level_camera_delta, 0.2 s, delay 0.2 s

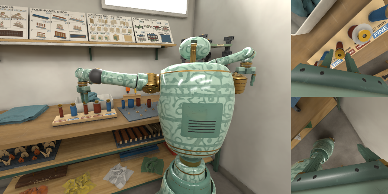R 704 178 1006, 0 100 0, 100 0 -7, 110. L -471 306 1038, -1 100 0, 83 0 -56, 38. Base. Camera 445, 0 26 97, 100 1 0

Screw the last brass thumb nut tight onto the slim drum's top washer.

R500500500 L501500500501396500501 B500500500
